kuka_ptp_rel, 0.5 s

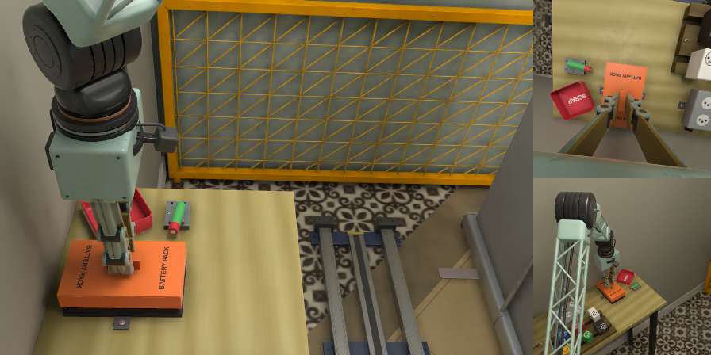R joints 43 45 99 0 36 -44, 616 -550 80, 0 0 -100, -1 100 0, 15. Torso joints 158. Camera 463 -42 711, -6 -73 -68, -100 2 6

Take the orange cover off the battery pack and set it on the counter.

PTP_REL {A1 1.70, A2 -3.29, A3 2.66, A4 0.06, A5 0.69, A6 -15.85}
GRIP(0.1)
